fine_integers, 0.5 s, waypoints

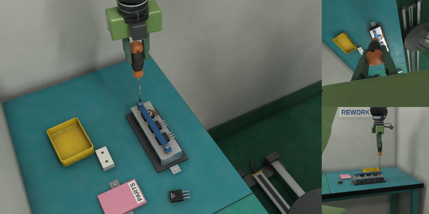R 788 -54 229, 0 0 -100, -88 -47 0, 31. Base. Camera 625 533 769, 12 -64 -76, -99 -17 -1
78828,-5447,22863,26968,-16102,-5,3080,0,0,0

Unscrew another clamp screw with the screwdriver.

79103,-5386,22844,18499,-25383,-22,0,-1,4,-1
